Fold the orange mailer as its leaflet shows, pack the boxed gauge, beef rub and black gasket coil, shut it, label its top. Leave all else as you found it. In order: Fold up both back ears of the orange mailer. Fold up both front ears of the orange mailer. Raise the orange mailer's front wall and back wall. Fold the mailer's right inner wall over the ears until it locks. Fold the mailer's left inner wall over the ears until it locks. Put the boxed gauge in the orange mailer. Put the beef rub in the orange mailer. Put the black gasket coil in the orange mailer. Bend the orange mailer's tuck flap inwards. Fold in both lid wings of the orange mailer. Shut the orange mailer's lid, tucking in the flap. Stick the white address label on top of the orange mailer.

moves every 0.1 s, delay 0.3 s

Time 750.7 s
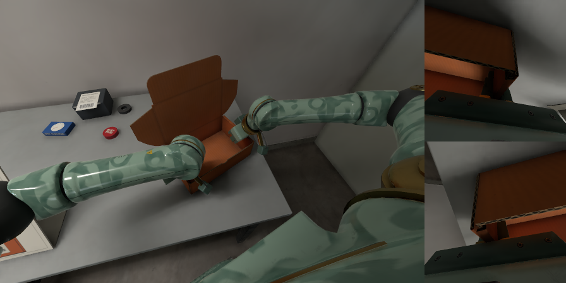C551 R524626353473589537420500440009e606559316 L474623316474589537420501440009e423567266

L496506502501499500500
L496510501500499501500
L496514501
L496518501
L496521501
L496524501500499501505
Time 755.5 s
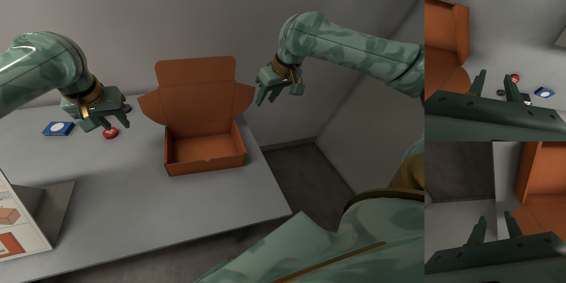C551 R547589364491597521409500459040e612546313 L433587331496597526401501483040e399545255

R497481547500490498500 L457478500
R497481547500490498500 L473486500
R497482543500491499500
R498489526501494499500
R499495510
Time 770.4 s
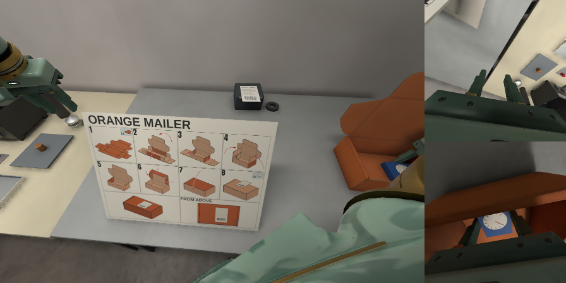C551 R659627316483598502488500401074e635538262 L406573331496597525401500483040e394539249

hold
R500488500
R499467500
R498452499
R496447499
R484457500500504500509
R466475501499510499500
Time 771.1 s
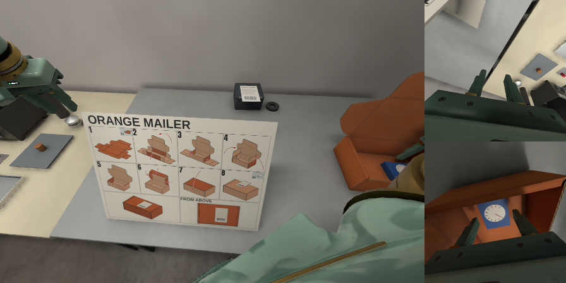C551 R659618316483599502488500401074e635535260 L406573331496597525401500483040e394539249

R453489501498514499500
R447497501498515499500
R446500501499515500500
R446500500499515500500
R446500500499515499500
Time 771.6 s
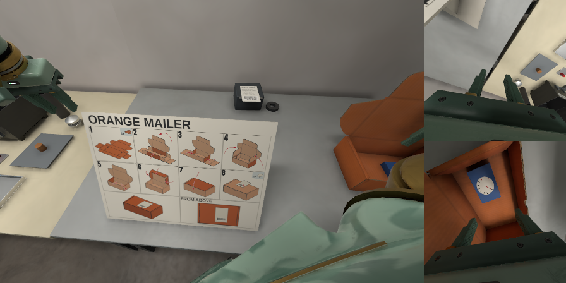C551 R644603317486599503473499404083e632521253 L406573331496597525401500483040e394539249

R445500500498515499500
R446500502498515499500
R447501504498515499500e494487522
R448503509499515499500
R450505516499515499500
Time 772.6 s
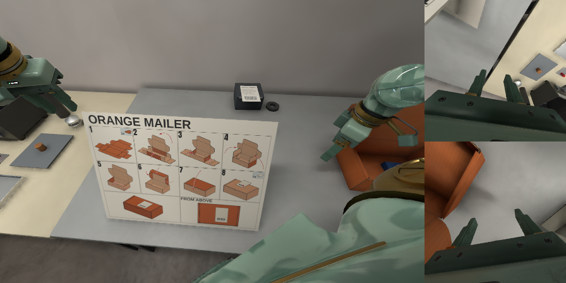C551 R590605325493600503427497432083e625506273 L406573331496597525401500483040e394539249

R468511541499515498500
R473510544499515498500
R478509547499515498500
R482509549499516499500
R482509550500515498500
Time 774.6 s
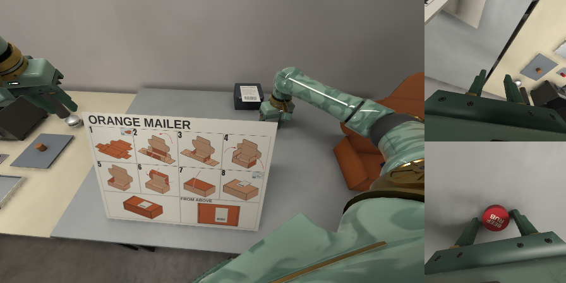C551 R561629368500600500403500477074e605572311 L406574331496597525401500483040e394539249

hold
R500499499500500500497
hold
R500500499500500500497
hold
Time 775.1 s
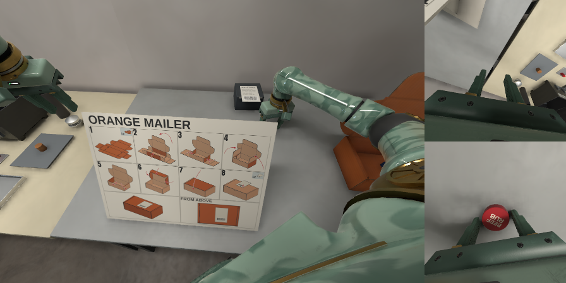C551 R561628368500600500403500477065e605572311 L406574331496597525401500483040e394539249

R500499500500500500497
hold
R500499500500500500497
hold
R501500499500500500497
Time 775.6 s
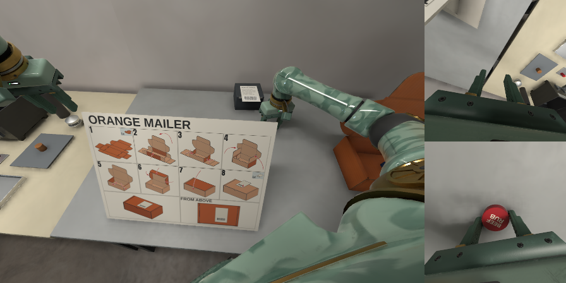C551 R561628368500600500403500477059e605572311 L406574331496597525401500483040e394539249

hold
hold
R500500500
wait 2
R502479495
R506459489
R514457477
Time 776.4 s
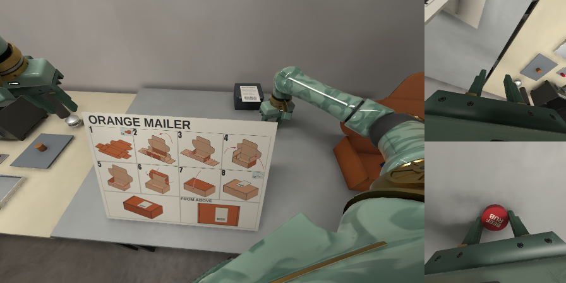C551 R561628368500600500403500477054e605572311 L406574331496597525401500483040e394539249

R521468464500499500500
R524477456
R524481454499498500500e522404475
R524483453e509404471
R526483453499499501500e502421465
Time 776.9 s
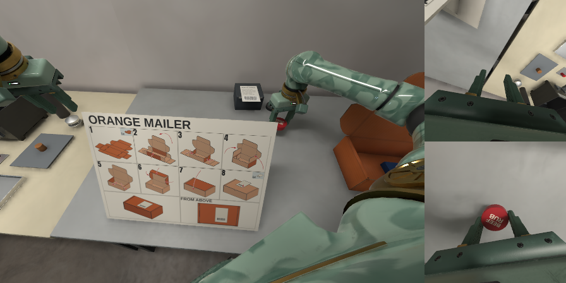C551 R566614359500600501403500476054e616556306 L406574331496597525401500483040e394539249

R528486454499499501500e501442460
R532487457e501455456
R538491462499499500500e501467456
R543494468499498500500e502477457
R548497475e503485460
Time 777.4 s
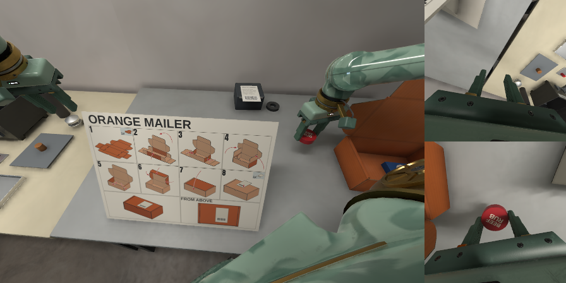C551 R580605335500600501403500474054e623513289 L406573331496597525401500483040e394539249

R552498481500499500500e503492464
R553499484e503498468
R553499485500499499500e503501471
R553499485499498499500e503504475
R551502485
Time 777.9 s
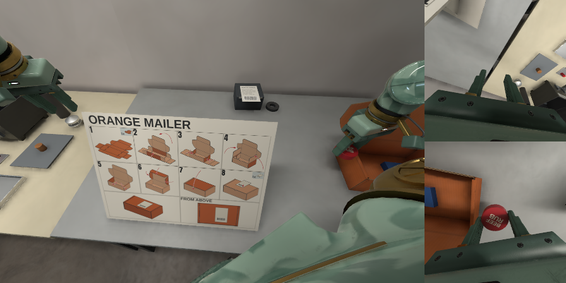C551 R603602320499600500404500472054e624503268 L406573331496597525401500483040e394539249

R540516488
R528532492
R514546496500499499500
R504550499e511527520
R499540500
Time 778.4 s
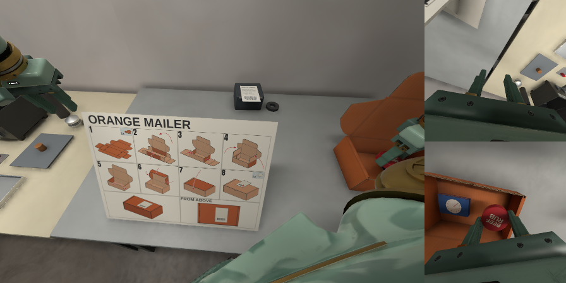C551 R629605313499600500405499470054e626506256 L406573331496597525401500483040e394539249

R499527500
R500513500
R499504500
hold
hold
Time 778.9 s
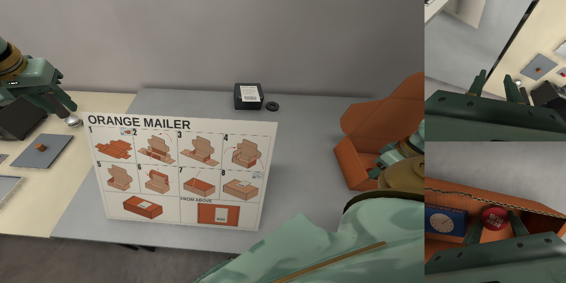C551 R633626312500600500405500469054e631517264 L406573331496597525401500483040e394539249

R500500500500500500512
hold
hold
hold
hold
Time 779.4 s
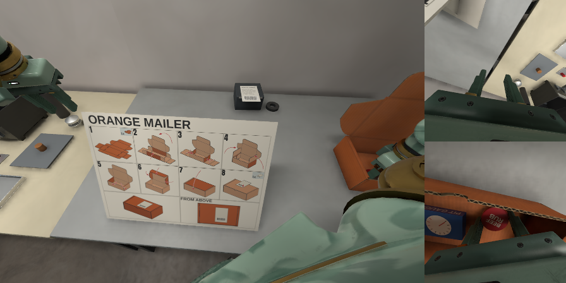C551 R632627312500600500405500469065e631518265 L406573331496597525401500483040e394539249

hold
R500496499
R500477499
R500456500
R498445499
R494445498500500501515e488474474
R481451496501498501500e487476476
R468458493501497501500e485476479
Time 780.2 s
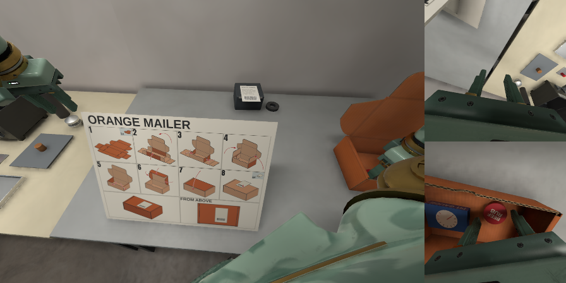C551 R632618312500600500405500469066e629513261 L406573331496597525401500483040e394539249

R460463491501497501500
R457466491501496502500e492495473
R456466491501496502500e508526464
R457466492501496501500e515539470
R456468498501495501500e514531491
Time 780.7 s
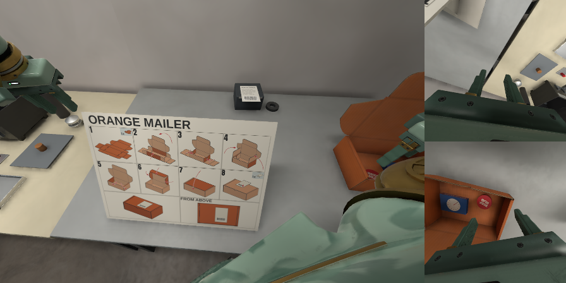C551 R621594310500600502406500466081e622499249 L406573331496597525401500483040e394539249

R456473508501495502500e512519514
R461485525502495502500e512510537
R470497540502495502500e511507554
R479508549501495502500e507506561
R485514552501495502500
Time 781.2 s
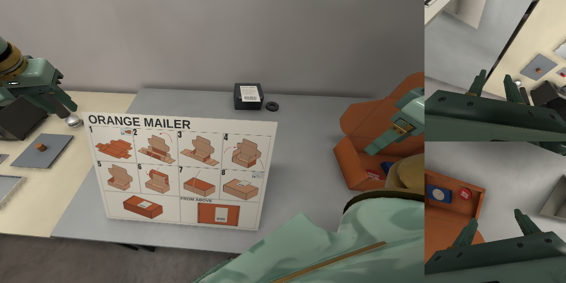C551 R598577308498600504409500459081e627511241 L406573331496597525401500483040e394539249

R488516552502496501500
R490516552502496501500
R490517553502496501500
R490518553503496501500
R489520552503496501500
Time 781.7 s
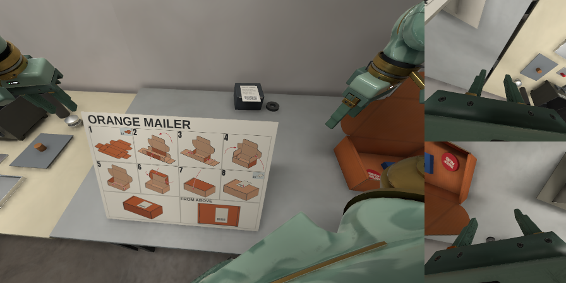C551 R587580332496600505413499451081e629515270 L406573331496597525401500483040e394539249

R490521551503496501500
R490524550503496501500
R490526550503495501500
R490528549503494501500
R490528548503494501500e471537532
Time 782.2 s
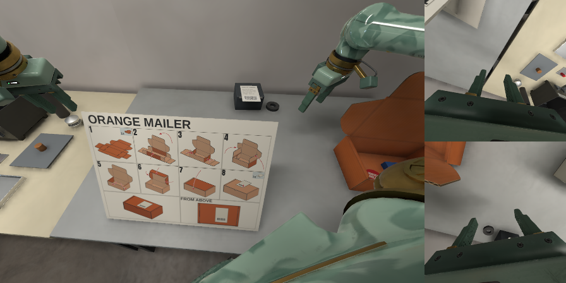C551 R581590359493599508417499444081e625532295 L406573331496597525401500483040e394539249

R490529548503495501500
R490528548503495501500
R490529547503495501500
R491527544503495500500
R494517527503497500500
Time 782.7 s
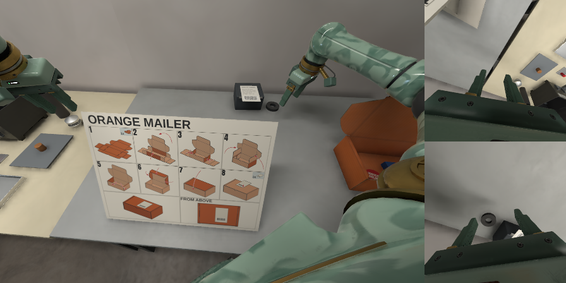C551 R576605385490599510423499436081e610554313 L406573331496597526401500483040e394539249

R497506510
hold
hold
hold
hold
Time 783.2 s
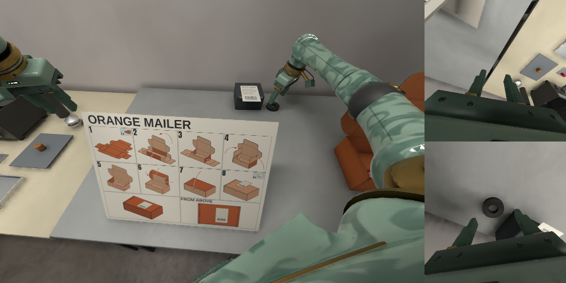C551 R573615402488598512427499432081e593562324 L406573331496597525401500483040e394539249

R501513502500500500496
R501526504
R499530504
R499525502
R500513500
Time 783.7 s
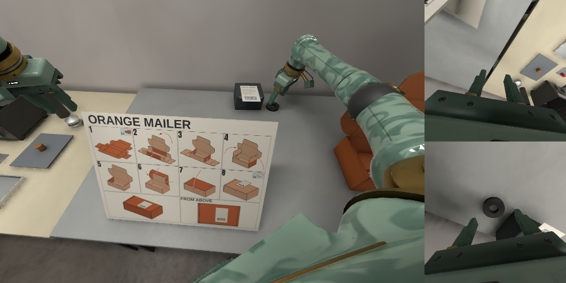C551 R573617402488598513427500432077e592563324 L406573331496597525401500483040e394539249

hold
R500500500
R500500500500500500460
R500499499500500500460
R500499499500500500468
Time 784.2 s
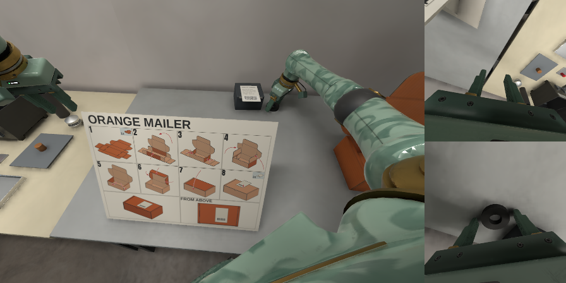C551 R573628403488598513427500432077e587567325 L406573331496597525401500483040e394539249

hold
R500499500
hold
hold
R500476498 L487499503
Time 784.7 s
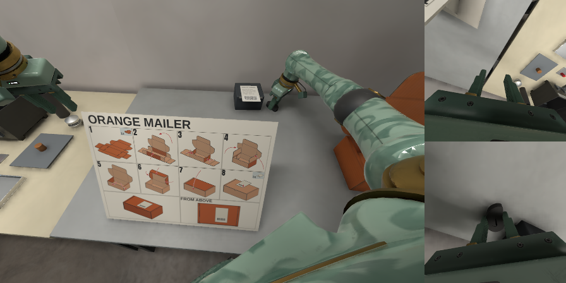C551 R573628403488598512427500432031e587567325 L406573331496597525401500483040e394539249

R499453496 L474499507
R492443492 L468500507
R482448487 L470500507
R473452486 L480500505
R467456485
R463458486
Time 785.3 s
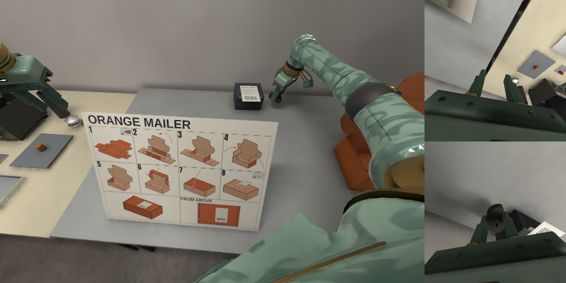C551 R571613402488598513427500432031e592562324 L398573334496597525401501483040e395539250

R461459486
R459460487
R458462487
R457463488500499500500
R457463488
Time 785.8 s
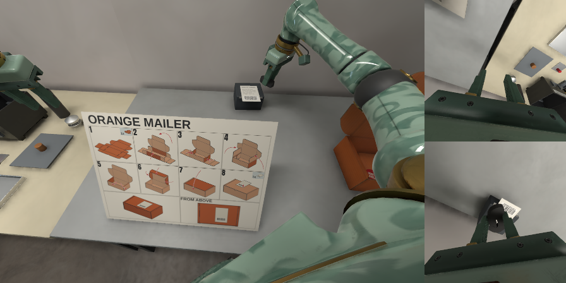C551 R554590395488598513427500432031e592555326 L393573335496597525401500483040e396539251

R457463488
R460466489
R475478493
hold
R500499499
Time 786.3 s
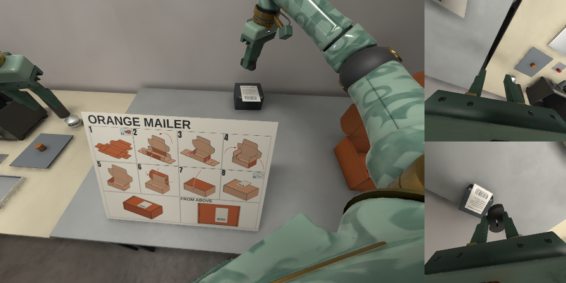C551 R531571388488598513427500431031e581546332 L393573335496597525401500483040e396539251

hold
L500499499
hold
L500498499
R500500499
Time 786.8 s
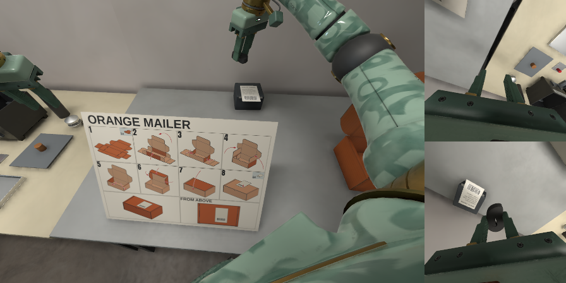C551 R525565387488598513427500431031e576543333 L393573335496597525401500483040e396539251

hold
L500499499
hold
hold
B500499499
B498495496
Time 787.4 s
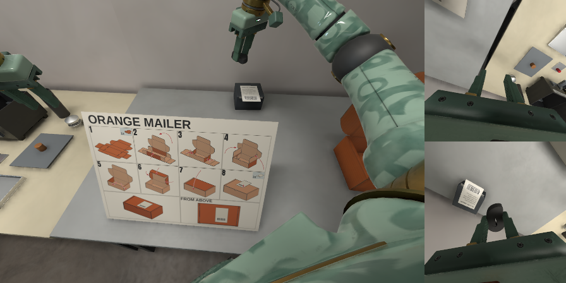C551 R525565387488598513427500431031e576543333 L393573335496597525401500483040e396539251

B496490492
B493484487
B491479482
B488474478
B487470474
B485466470
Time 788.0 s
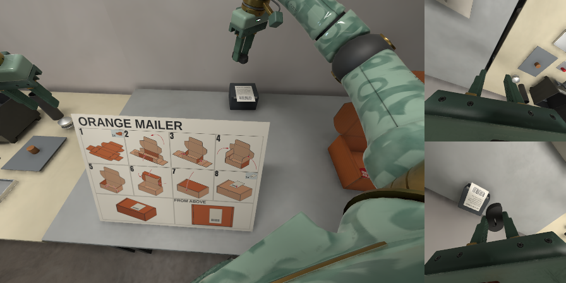C551 R525565387488598513427500431031e577543333 L393573335496597525401500483040e396539251

B483462467
B481458464
B479455462
B478453459
B477451458
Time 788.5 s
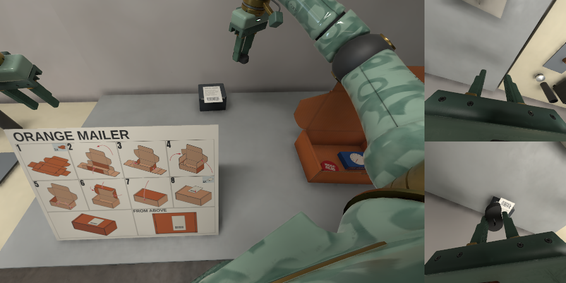C551 R525565387488598513427500431031e577543333 L393573335496597525401500483040e396539251

B477450457
B477449456
B476448455
B476448455
B477450456
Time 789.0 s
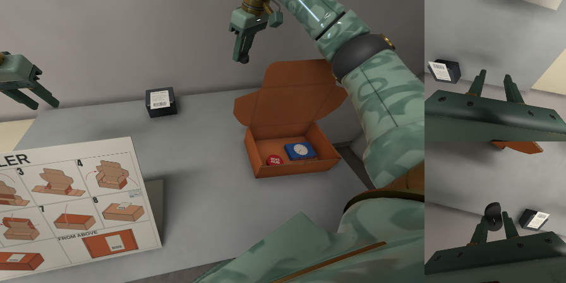C551 R525565387488598513427500431031e577543333 L393573335496597525401500483040e396539251

B477451457
B478453460
B480455462
B481458464
B483462467
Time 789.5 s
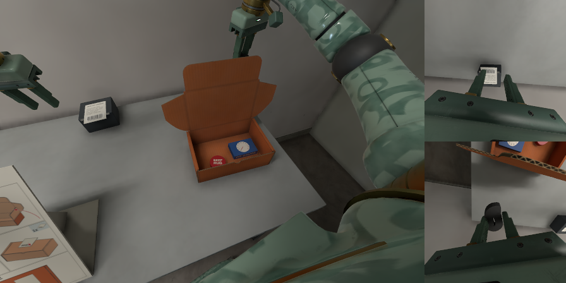C551 R525565387488598512427500431031e577543333 L393573335496597525401500483040e396539251

B485466471
B487470474
B488475478
B491479482
B493484487
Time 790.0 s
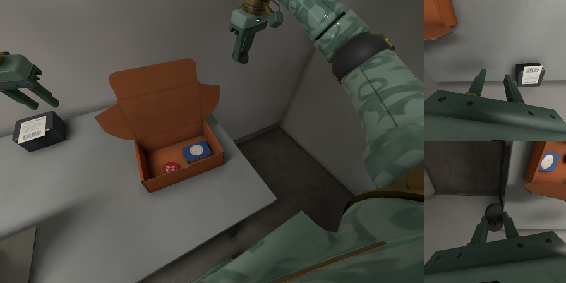C551 R525565387488598513427500431031e576543333 L393573335496597525401500483040e395539251

B496490491
B498496496
hold
hold
hold
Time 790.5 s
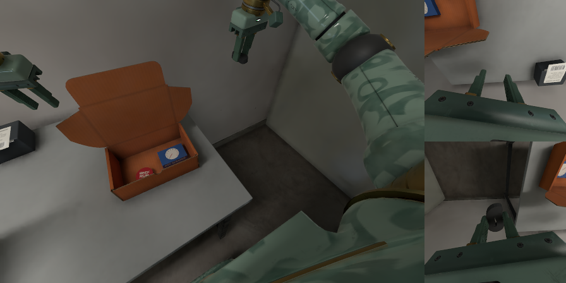C551 R525565387488598512427500431031e576543333 L392573335496597525401500483040e395539251

hold
R488507483
R475515467
R470518460
R470518461
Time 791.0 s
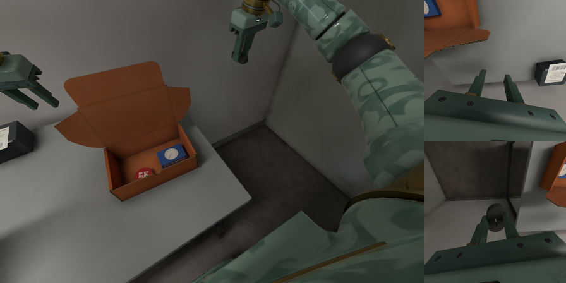C551 R525565387488598513427500431031e576543333 L393573335496597525401500483040e395539251

R469519461
R468520462
R466519463e484511503
R464518465
R461517469
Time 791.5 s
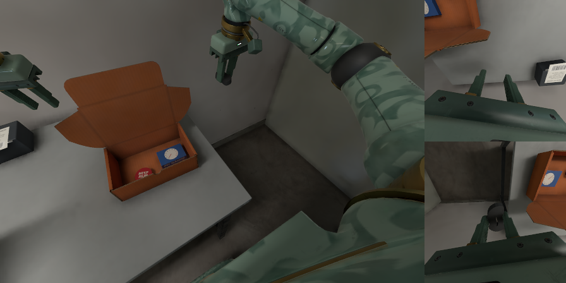C551 R510575368488598513427500431031e577547333 L393573335496597525401500483040e396539251

R459516472
R457515474
R455514476e460510501
R454514477
R455514477
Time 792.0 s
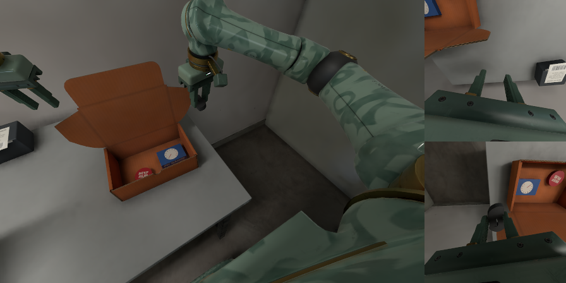C551 R490585351488598513427500431031e565551335 L393573335496597525401500483040e396539251

R455513478
R455513478
R455514477e456510487
R455514478e457511484
R455515478e457510481
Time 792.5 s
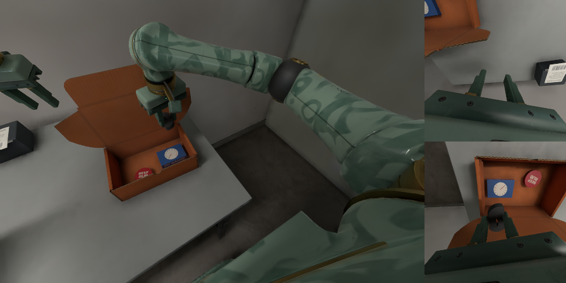C551 R466592339489599512427500431031e543555333 L393573335496597525401500483040e396539251

R457518479
R468528484
R481540491
R492549496
R498549500
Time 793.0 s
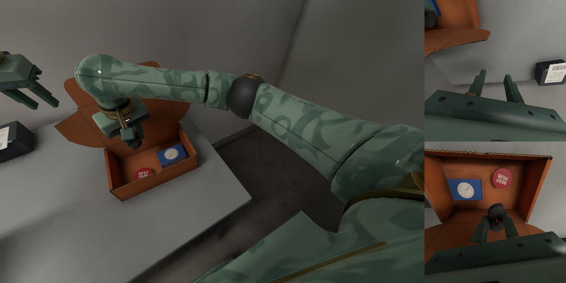C551 R443601327489599512427500431031e520559324 L393573335496597525401500483040e396539251

R501540501
R501527501
R501513500
hold
hold
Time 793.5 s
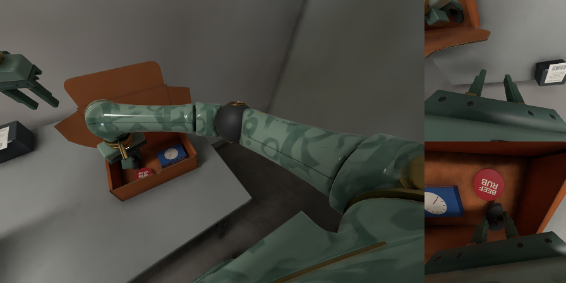C551 R437624324489599512427500431031e516571317 L393573335496597525401500483040e396539251

hold
hold
hold
R501499500
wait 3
R500499500500500500540 L506490498502508501500
L511481496503515503500
